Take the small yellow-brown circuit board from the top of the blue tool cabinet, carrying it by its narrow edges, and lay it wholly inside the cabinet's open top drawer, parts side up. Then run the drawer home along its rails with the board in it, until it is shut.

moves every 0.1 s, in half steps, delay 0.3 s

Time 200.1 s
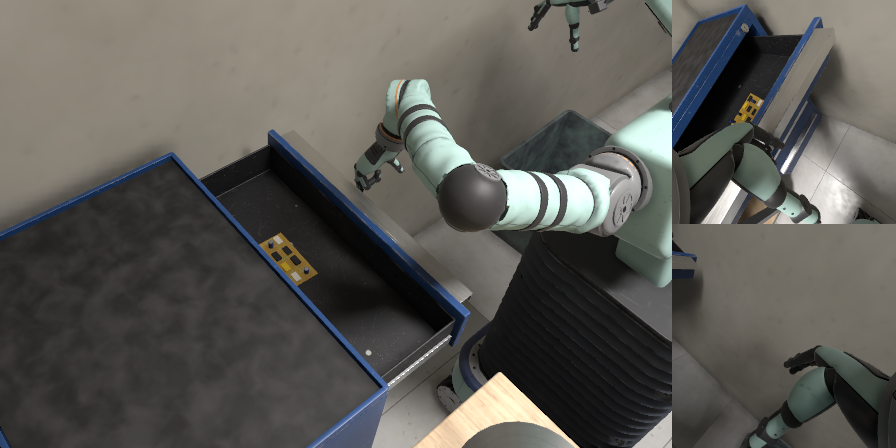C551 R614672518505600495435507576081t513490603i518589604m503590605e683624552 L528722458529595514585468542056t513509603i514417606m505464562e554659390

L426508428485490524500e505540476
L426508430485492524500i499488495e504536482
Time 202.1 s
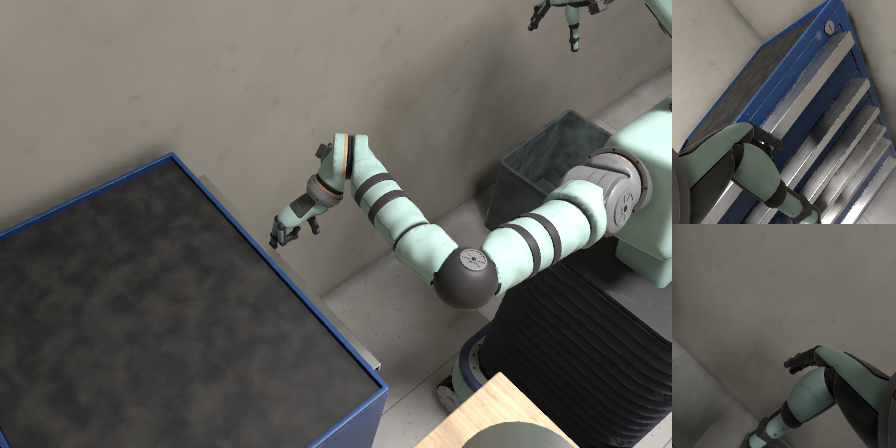C551 R614672517505600495435507576081t513490603i518589604m503590605e683624552 L493726428500600500585500553057t513509603i513416605m505464562e556680378

L553460541i500506503
L542460531i500506502
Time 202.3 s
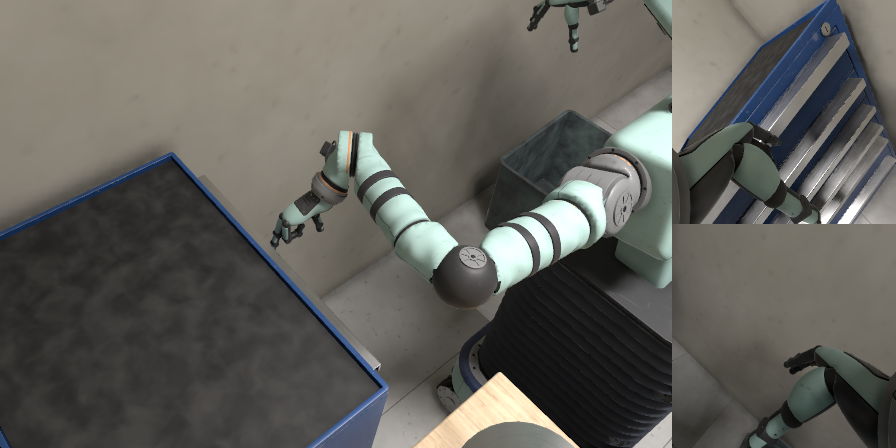C551 R613672517505600495435507576081t513490603i518589604m503590605e683624552 L497726431500600500585500553061t513509603i512406602m505464562e555677379

L524474517i500503501
L509490505
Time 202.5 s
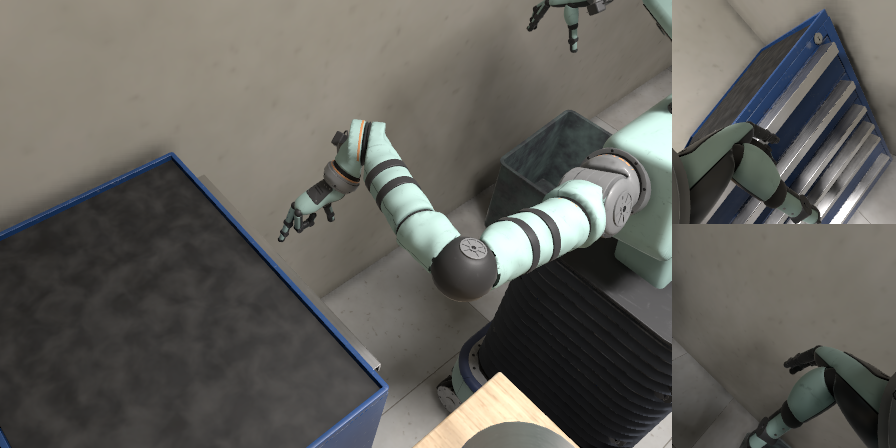C551 R614672517505600495435507576081t513490603i518589604m503590605e683624552 L502722436499600500585501553060t513509604i513408603m505464562e555673380

hold
hold
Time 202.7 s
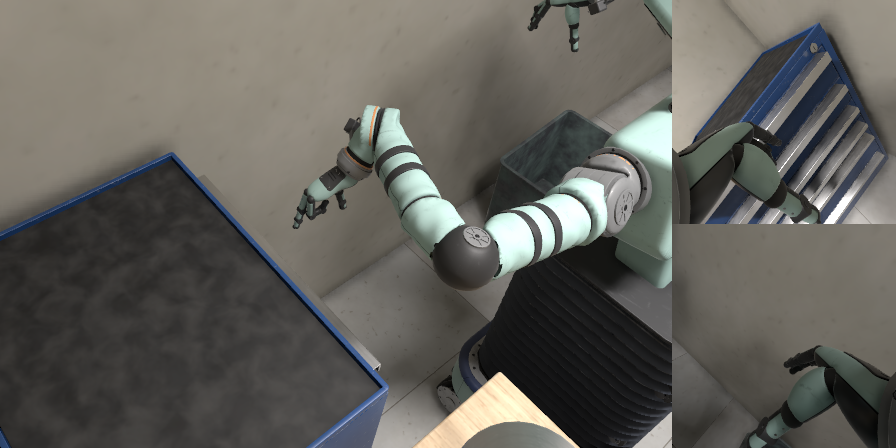C551 R614672517505600495435507576081t513490603i518589604m503590605e683624552 L506718439499600500585501553058t513509604i513412604m505464562e555671381

hold
hold
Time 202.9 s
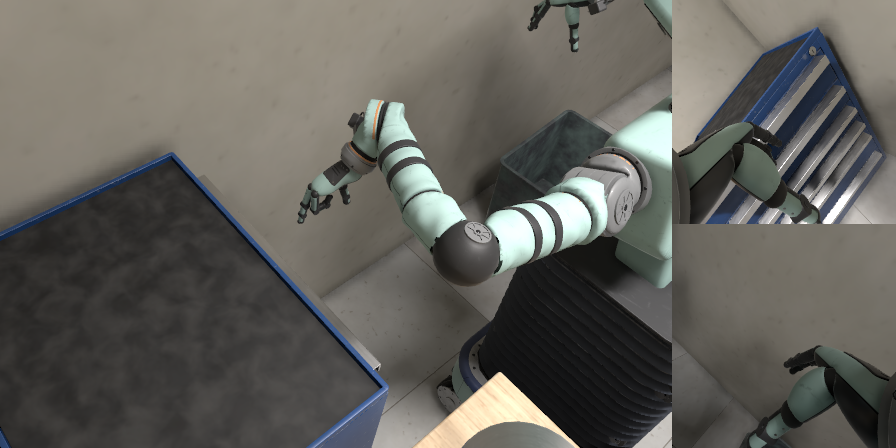C551 R614672517505600495435507576081t513490603i518589604m503590605e683624552 L506718439500600500585500553058t513509604i513412604m505464562e555671382

L506494499
L506494499
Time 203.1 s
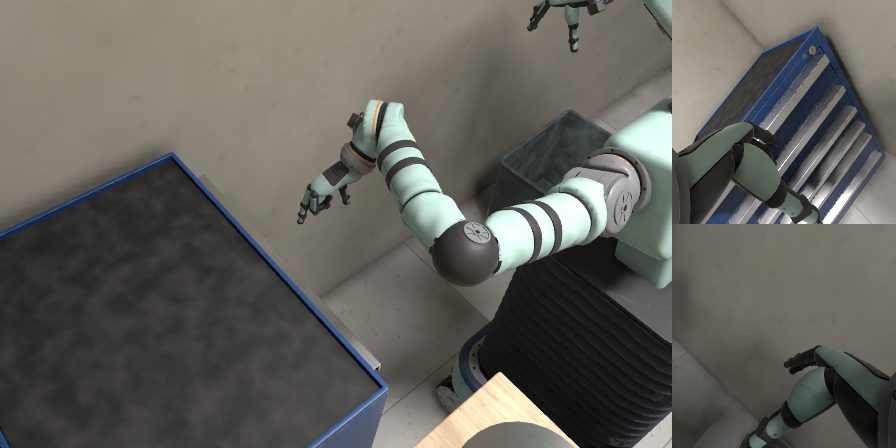C551 R614672517505600495435507576081t513490603i518589604m503590605e683624552 L506718439500600500585500553058t513509604i513413604m505464562e554671382

hold
hold
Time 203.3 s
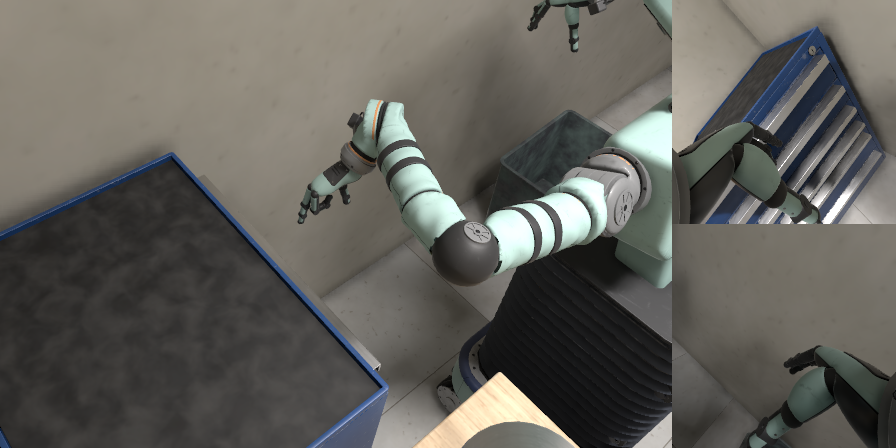C551 R614672517505600495435507576081t513490603i518589604m503590605e683624552 L506718439500600500585500553058t513509604i513413604m505464562e555671381

hold
hold
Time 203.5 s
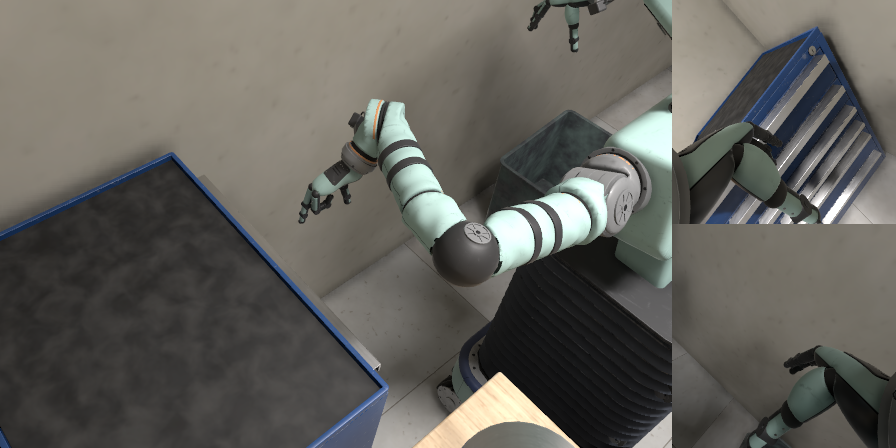C551 R614672517505600495435507576081t513490603i518589604m503590605e683624552 L507718439500600500585500553058t513509604i513413604m505464562e555671381

hold
hold
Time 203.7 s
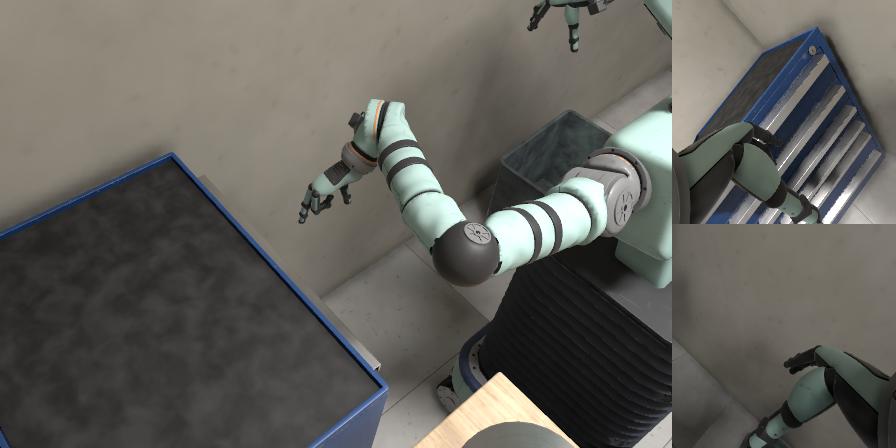C551 R614672517505600495435507576081t513490603i518589604m503590605e683624552 L507718439500600500585500553058t513509604i513413604m505464562e555671381

hold
hold
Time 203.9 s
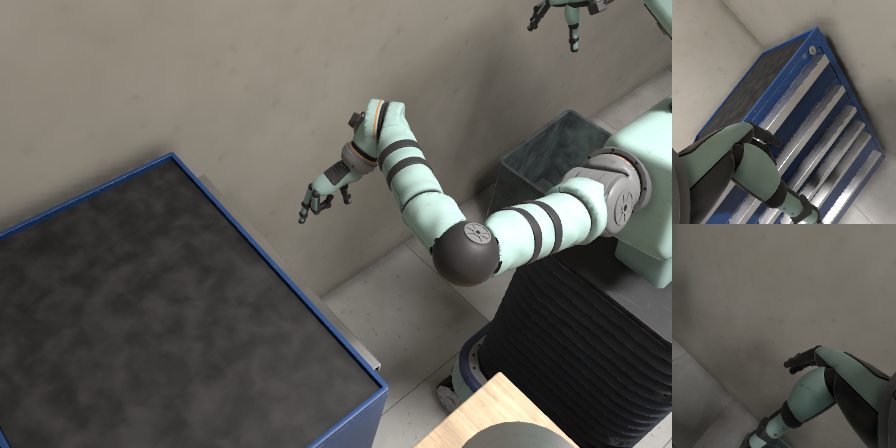C551 R614672517505600495435507576081t513490603i518589604m503590605e683624552 L507718439500600500585500553058t513509604i513413604m505464562e555671381

hold
hold
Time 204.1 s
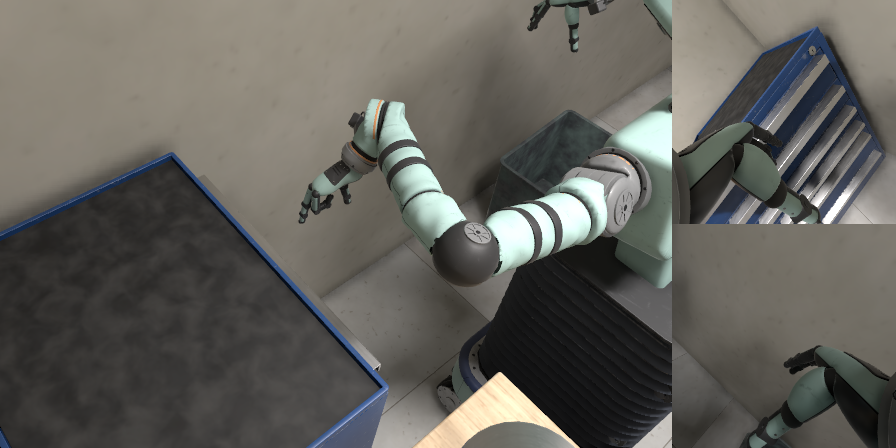C551 R614672517505600495435507576081t513490603i518589604m503590605e683624552 L507718439500600500585500553058t513509604i513413604m505464562e555671381

hold
hold
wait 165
done
